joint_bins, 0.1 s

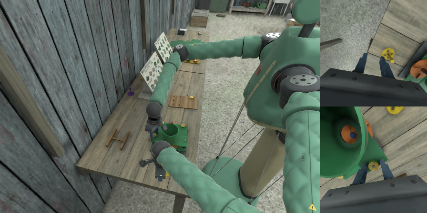R joints 80 5 -102 90 79 -77 -72, 670 239 122, 0 0 -100, 35 94 0, 38. L joints 70 80 -95 120 74 -70 54, 571 479 121, 0 -1 -100, 19 -98 1, 36. Torso joints 810. Base. Camera 484 890 944, 17 -73 -66, -97 -24 2

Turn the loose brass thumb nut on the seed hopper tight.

129 128 127 128 129 129 92 88 128 128 128 128 128 128 128 84 128 128 128 128
